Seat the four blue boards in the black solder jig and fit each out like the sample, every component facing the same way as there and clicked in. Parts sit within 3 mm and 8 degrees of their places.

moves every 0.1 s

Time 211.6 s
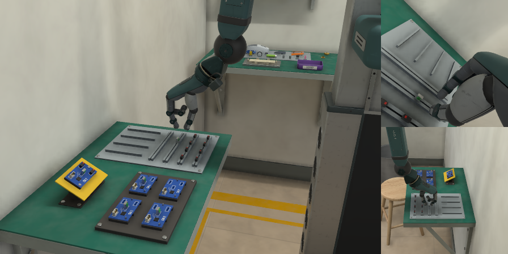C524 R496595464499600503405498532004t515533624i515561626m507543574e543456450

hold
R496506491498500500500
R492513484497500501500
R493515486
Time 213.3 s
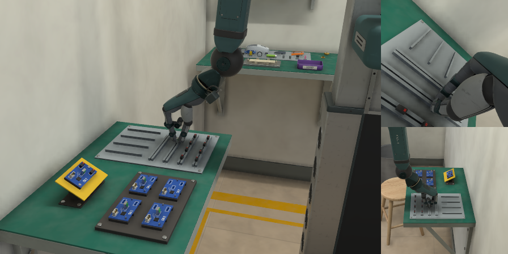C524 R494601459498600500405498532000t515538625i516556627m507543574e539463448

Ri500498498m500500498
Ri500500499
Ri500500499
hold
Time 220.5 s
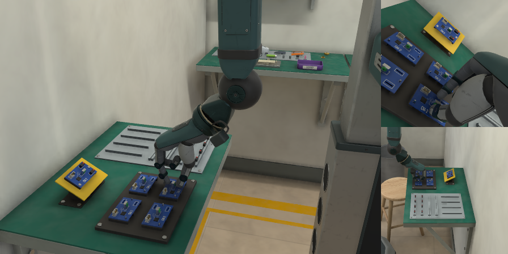C524 R493599406495600499406496535004t515533624i516561626m507543574e527460398

R501493499500499499500
R501493499500498496500
R503494498500498496500
R508497496
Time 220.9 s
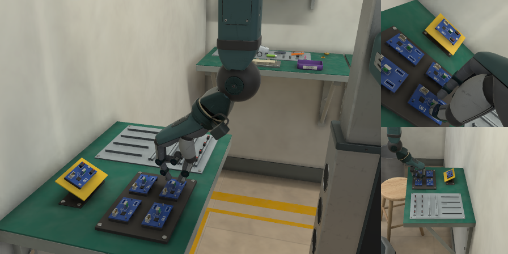C524 R494597405499600499405499533004t515533624i516561626m507543574e529456397

R510499496
hold
hold
hold
R500503500
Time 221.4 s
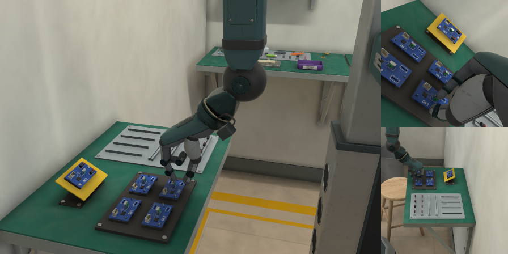C524 R496596404499600499405500533004t515533624i516561626m507543574e529456397

R500506500
R500507500
R502508500500500499500
R503511500i500501500
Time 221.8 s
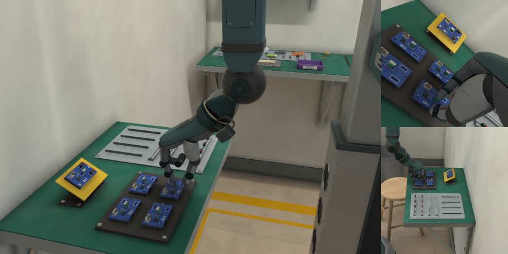C524 R496598404499600500405499532004t515533624i516560626m507543574e528457398

R503512500
R504512499
R504511498i499503501
R504511498
Ri499504501
hold
R504511498i499505502
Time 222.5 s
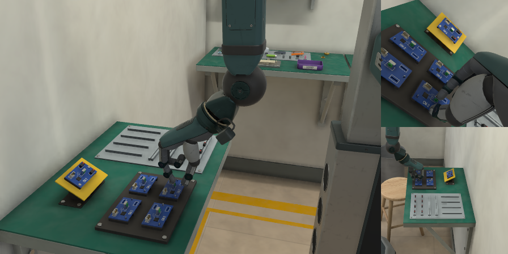C524 R495598405497600500405498532004t515533624i516559624m507543574e528458398

R504510498
R503504498i499505502
R503498499i499505502
R502494500
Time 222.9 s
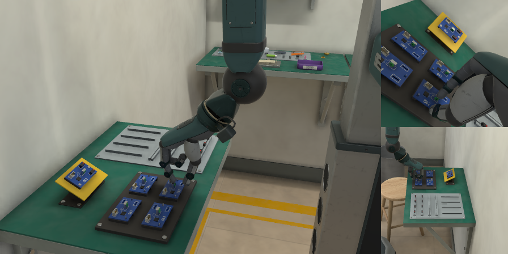C524 R496597404499600500405499532005t515533624i515562626m507543574e529457397

R501489500
R500485500i500498500
R500485499500499499500i500497499
R499491498503493495500
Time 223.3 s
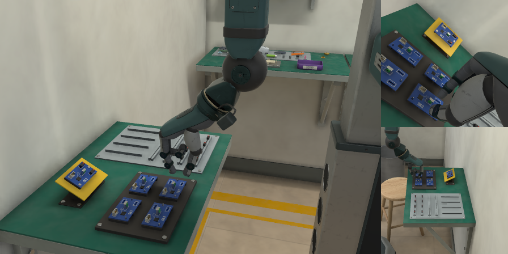C524 R496592404500600500405500532005t515533624i515562626m507543574e532452396

R498498497507484489500
R496502495512471483500
R496502493514461478500
R497502492513455476500
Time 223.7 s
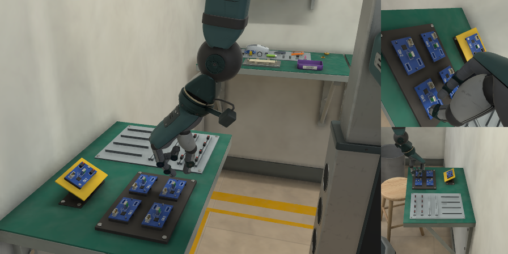C524 R496592403522595522404524489004t515533624i515561626m507543574e532449393

R497503492511453476500
R498503492509452477500
R499503492506451478500
R501503492503451478500
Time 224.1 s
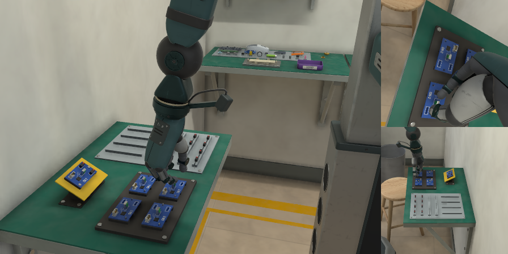C524 R495593401525583551445555437004t515533624i515561626m507543574e530451388

R501503494500451479500
R501502495497451480500
R501502496494452481500
R502502496491453481500
